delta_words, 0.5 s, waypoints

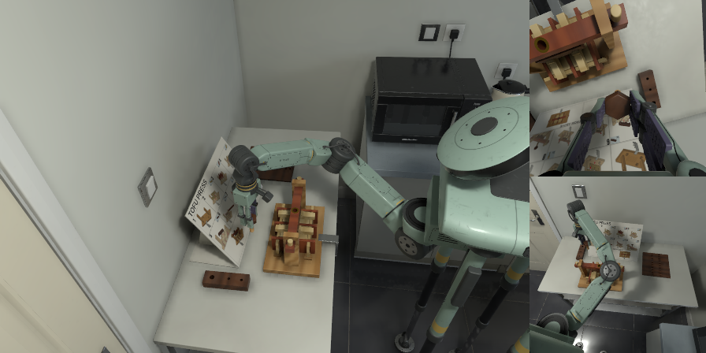R -112 987 852, -1 100 0, -47 -1 -88, 37. Base. Camera 1227, -5 69 72, 100 7 0

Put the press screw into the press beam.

R right 121 up 24 away 69 ccw 26 tipright 1 close 10 B500500500
